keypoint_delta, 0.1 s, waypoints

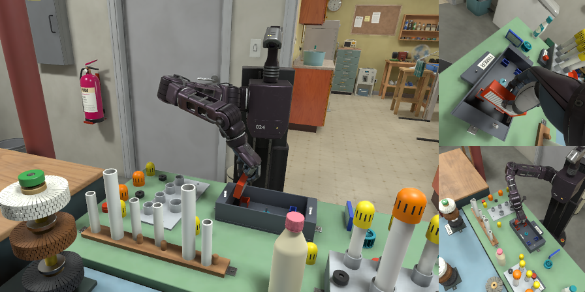R 95 424 812, -17 98 14, 92 21 -34, 17, tips 13 23 104, 20 52 106, 5 53 105, -8 35 47, -18 35 43. Base. Camera 1451, 1 37 93, 100 -3 0

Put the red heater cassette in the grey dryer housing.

R509541503512503492487497503t502514496i499492497m500492497r500499501l501499501 B500500500
